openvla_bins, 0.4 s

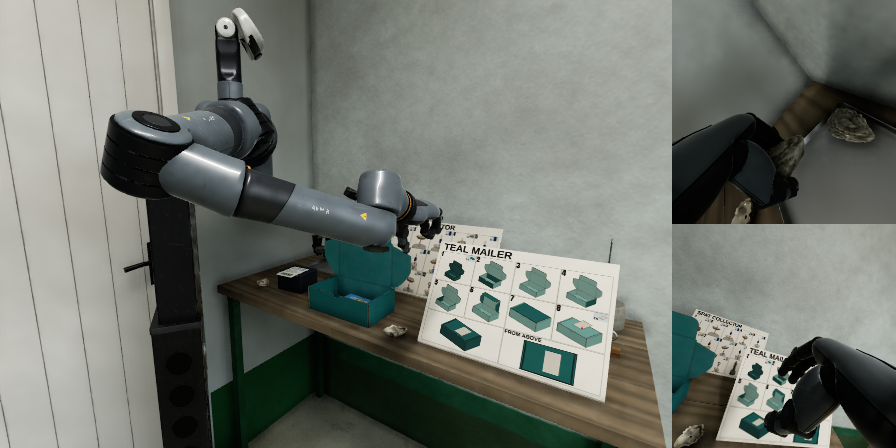R 177 34 757, 18 75 64, 77 -51 39, 50, tips 17 14 124, 27 80 125, 6 80 124, -13 41 67. L -67 138 1655, -7 99 10, 69 12 -72, 23, tips 17 -27 123, 25 -66 124, 6 -66 124, -14 -43 56. Base. Camera 501, -1 -98 -18

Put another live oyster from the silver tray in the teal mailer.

128 128 128 128 128 128 132 128 128 128 128 128 128 128 128 128 128 128 128 117 96 85 133 177 141 20 128 128 128 128 128 128 128 128 128 128 128 128 128 128 128
